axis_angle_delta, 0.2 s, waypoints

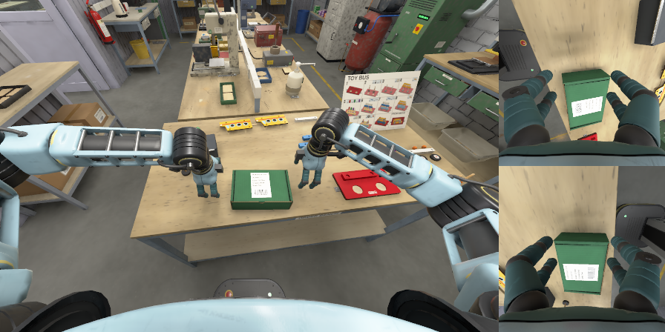R 468 -191 1024, 11 0 -99, -99 1 -11, 81, tips 19 -48 131, 19 48 131, -19 48 131, -19 -48 131. L 432 120 1033, 27 -1 -96, 96 -1 27, 81, tips 19 48 131, 19 -49 131, -19 -48 131, -19 48 131. Base. Head 0 52. Camera 130 0 1494, 62 0 -79, 0 -100 0

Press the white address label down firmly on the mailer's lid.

right position: -2.7 -4.8 1.1; rotation: 0.00 -1.00 0.00 2.0; gripper: 8.1; thumb: 0.0 0.0 0.0; index: 0.0 0.0 0.0; middle: 0.0 0.1 0.0; ring: 0.0 0.0 0.0
left position: -0.3 4.5 0.7; rotation: 0.00 0.99 0.11 4.6; gripper: 8.1; thumb: 0.0 0.0 0.0; index: 0.0 0.0 0.0; middle: 0.0 0.0 0.0; ring: 0.0 0.0 0.0
base: 0.0 0.0 0.0
head: -0.1 0.0
